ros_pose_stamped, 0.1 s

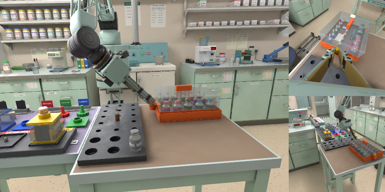R 834 214 71, -24 67 -71, 94 34 0, 16. Base. Camera 1572 137 306, -96 8 -29, 9 100 -3
pose: {position: {x: 0.8338, y: 0.2137, z: 0.0707}, orientation: {x: -0.532, y: -0.755, z: -0.221, w: 0.313}}
gripper: {position: 0.0163}
base: {forward: 0.0000, left: 0.0000, turn_left: 0.000}

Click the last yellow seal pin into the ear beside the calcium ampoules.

pose: {position: {x: 0.8339, y: 0.2137, z: 0.0706}, orientation: {x: -0.532, y: -0.755, z: -0.221, w: 0.313}}
gripper: {position: 0.0296}
base: {forward: 0.0000, left: -0.0001, turn_left: 0.000}
